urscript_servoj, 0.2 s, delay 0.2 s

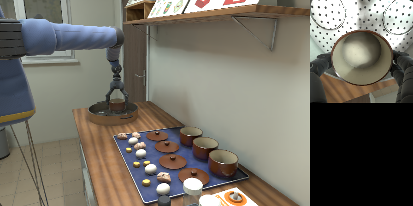R joints 92 -13 -116 56 -69 17 29, 845 263 79, -1 0 -100, -66 75 0, 117, tips 0 -70 177, 15 69 178, -15 69 179. Torso joints 787. Base. Camera -81 -1188 599, 64 71 -29, 74 -67 2
servoj([1.6082, -0.2242, -2.0281, 0.9687, -1.2002, 0.2881, 0.5119])
rq_move(60)
set_thumb([0.000, -0.070, 0.177])
set_index([0.015, 0.069, 0.178])
set_middle([-0.015, 0.069, 0.179])
set_torso([0.787])
set_base([0.000, 0.000, 0.0000])

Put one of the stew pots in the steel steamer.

servoj([1.5935, -0.2260, -2.0326, 0.9631, -1.1899, 0.2759, 0.5108])
rq_move(107)
set_thumb([0.000, -0.060, 0.178])
set_index([0.015, 0.059, 0.179])
set_middle([-0.015, 0.060, 0.180])
set_base([0.000, 0.000, 0.0001])
